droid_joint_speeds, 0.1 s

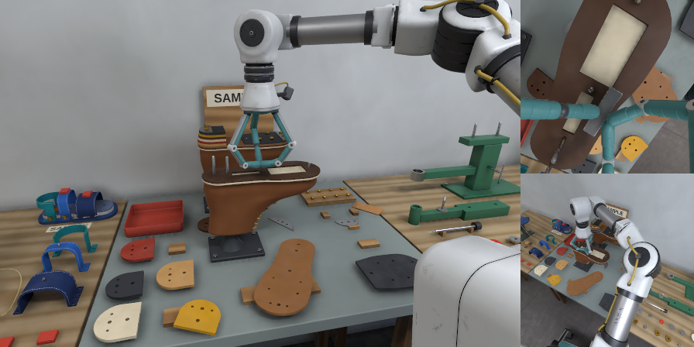R joints 133 11 -114 69 -55 88 60, 603 49 203, -1 -1 -100, -99 16 1, 8, tips 0 -17 167, 2 5 166, -8 5 165. Torso joints 211. Base. Camera -33 283 485, 87 -32 -38, -34 -94 0

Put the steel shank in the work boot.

[-0.10, -0.18, -0.01, -0.31, -0.01, 0.04, -0.18, 1.00, 0.000, 0.000, 0.000, 0.000, 0.000, 0.000, 0.000, 0.000, 0.000, 0.000, 0.000, 0.000, 0.00]
